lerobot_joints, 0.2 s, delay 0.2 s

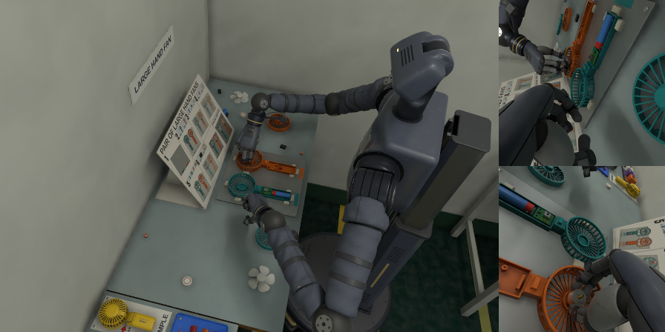R joints 38 24 -43 89 71 -78 -51, 500 -58 40, -1 0 -100, 0 100 0, 16, tips 15 30 124, 24 61 126, 6 61 125, -10 43 55, -22 42 51. L joints -13 62 -17 134 47 -37 -46, 399 210 75, 58 6 -82, -17 98 -5, 9, tips 18 -30 106, 18 -64 108, 6 -43 74, -10 -40 66, -21 -39 60. Torso joints 698. Base. Camera 159 880 1169, 22 -61 -76, -91 -40 6
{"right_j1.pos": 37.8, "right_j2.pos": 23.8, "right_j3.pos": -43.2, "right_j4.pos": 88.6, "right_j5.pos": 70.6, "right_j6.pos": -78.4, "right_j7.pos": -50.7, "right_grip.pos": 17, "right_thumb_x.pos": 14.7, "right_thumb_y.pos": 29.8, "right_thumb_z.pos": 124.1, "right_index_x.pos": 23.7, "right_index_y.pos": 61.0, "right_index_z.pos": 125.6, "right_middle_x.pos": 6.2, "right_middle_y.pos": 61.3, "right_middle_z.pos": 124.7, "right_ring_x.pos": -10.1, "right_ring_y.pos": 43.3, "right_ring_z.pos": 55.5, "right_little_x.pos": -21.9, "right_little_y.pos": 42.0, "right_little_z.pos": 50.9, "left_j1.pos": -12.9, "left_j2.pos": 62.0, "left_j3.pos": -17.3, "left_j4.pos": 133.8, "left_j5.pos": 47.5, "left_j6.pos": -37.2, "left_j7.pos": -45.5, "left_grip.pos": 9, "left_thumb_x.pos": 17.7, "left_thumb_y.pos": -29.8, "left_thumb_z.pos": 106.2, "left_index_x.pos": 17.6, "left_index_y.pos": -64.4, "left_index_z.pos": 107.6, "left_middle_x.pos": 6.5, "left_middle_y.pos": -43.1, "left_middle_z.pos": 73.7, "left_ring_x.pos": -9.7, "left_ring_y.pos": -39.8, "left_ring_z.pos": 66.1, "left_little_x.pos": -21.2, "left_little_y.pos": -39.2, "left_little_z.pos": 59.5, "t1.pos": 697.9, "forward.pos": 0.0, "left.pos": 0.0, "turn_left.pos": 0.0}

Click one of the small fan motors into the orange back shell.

{"right_j1.pos": 37.2, "right_j2.pos": 23.7, "right_j3.pos": -43.4, "right_j4.pos": 87.6, "right_j5.pos": 70.4, "right_j6.pos": -77.6, "right_j7.pos": -51.8, "right_grip.pos": 2, "right_thumb_x.pos": 16.9, "right_thumb_y.pos": 50.6, "right_thumb_z.pos": 117.1, "right_index_x.pos": 21.6, "right_index_y.pos": 49.0, "right_index_z.pos": 121.6, "right_middle_x.pos": 5.8, "right_middle_y.pos": 52.2, "right_middle_z.pos": 120.6, "right_ring_x.pos": -10.3, "right_ring_y.pos": 43.6, "right_ring_z.pos": 55.2, "right_little_x.pos": -21.1, "right_little_y.pos": 41.6, "right_little_z.pos": 51.1, "left_j1.pos": -12.9, "left_j2.pos": 62.0, "left_j3.pos": -17.3, "left_j4.pos": 133.8, "left_j5.pos": 47.5, "left_j6.pos": -37.3, "left_j7.pos": -45.5, "left_grip.pos": 10, "left_thumb_x.pos": 17.7, "left_thumb_y.pos": -29.7, "left_thumb_z.pos": 106.2, "left_index_x.pos": 17.6, "left_index_y.pos": -64.2, "left_index_z.pos": 107.5, "left_middle_x.pos": 6.5, "left_middle_y.pos": -43.3, "left_middle_z.pos": 73.1, "left_ring_x.pos": -9.7, "left_ring_y.pos": -39.7, "left_ring_z.pos": 66.1, "left_little_x.pos": -21.0, "left_little_y.pos": -39.1, "left_little_z.pos": 59.5, "t1.pos": 697.9, "forward.pos": 0.0, "left.pos": 0.0, "turn_left.pos": 0.0}
